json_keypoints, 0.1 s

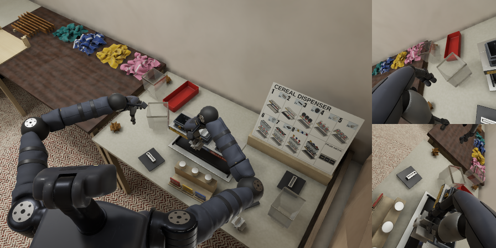R 559 -215 272, -5 -16 -99, 54 83 -17, 0, tips 15 39 124, 24 51 126, 6 52 125, -10 43 56, -22 42 50. L 651 69 308, 0 1 -100, -100 3 0, 77, tips 15 -1 124, 24 -92 126, 6 -93 126, -10 -40 66, -22 -39 59. Base. Camera -195 -320 1337, 61 11 -78, 12 -99 -5
{"right": {"points": [565.0, -195.6, 389.9, 553.5, -223.5, 273.3, 564.2, -207.0, 270.0], "thumb": [15.0, 38.6, 124.1], "index": [23.9, 51.0, 125.6], "middle": [6.0, 52.1, 125.0], "ring": [-10.1, 43.4, 55.6], "little": [-22.1, 41.9, 50.4]}, "left": {"points": [650.4, 68.6, 428.0, 602.7, 70.9, 307.8, 699.3, 67.6, 308.2], "thumb": [14.9, -1.0, 124.5], "index": [23.7, -92.2, 125.6], "middle": [6.4, -92.9, 125.5], "ring": [-9.7, -40.1, 65.7], "little": [-21.5, -39.3, 59.4]}, "base": [0.0, 0.0, 0.000]}

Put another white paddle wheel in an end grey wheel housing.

{"right": {"points": [604.4, -176.8, 411.6, 599.3, -198.6, 293.3, 610.1, -181.8, 291.4], "thumb": [17.1, 55.3, 117.8], "index": [21.7, 42.2, 122.6], "middle": [5.5, 45.0, 120.9], "ring": [-10.3, 43.6, 55.5], "little": [-21.4, 41.0, 51.1]}, "left": {"thumb": [14.9, -1.1, 124.5], "index": [23.8, -92.0, 125.6], "middle": [6.4, -92.7, 125.5], "ring": [-9.8, -40.7, 64.9], "little": [-21.3, -39.2, 58.8]}}
